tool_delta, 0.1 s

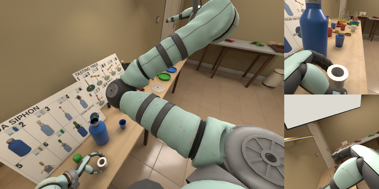R 134 48 493, -58 23 78, 76 -20 62, 81, tips 13 -10 103, 18 89 104, 3 90 105. L -175 600 171, 73 67 14, 19 0 -98, 48, tips 13 -10 104, 18 -70 105, 4 -71 105. Base. Head -32 39. Camera 644, 2 67 75, 100 -3 0

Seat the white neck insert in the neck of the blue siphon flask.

R500500500 L500500502500500500505t500503500i500498500m500499500 B500500500
